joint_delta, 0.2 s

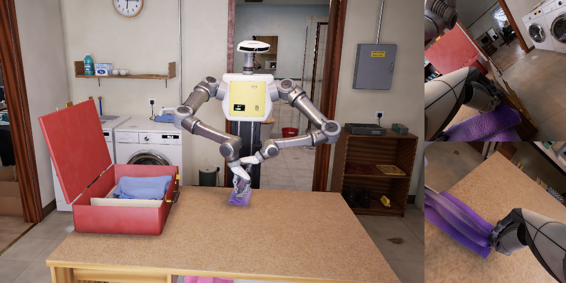R joints 66 31 -79 84 80 -58 -21, 641 -39 59, -3 -30 -95, 7 95 -30, 0, tips 19 51 132, 26 63 136, 6 61 135, -11 55 132. L joints 45 44 -82 121 52 -28 -4, 427 -26 59, 0 -27 -96, 0 96 -27, 0, tips 19 -50 132, 27 -56 134, 7 -62 136, -11 -53 131. Torso joints 808. Base. Camera 2147 -31 729, -96 -8 -27, -9 100 1

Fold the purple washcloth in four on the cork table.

R499485493484493497503500t504533481i494474488m500487494r500500500 L496504490488515529476500t504466479i494519489m499515493r500500499 B500500500
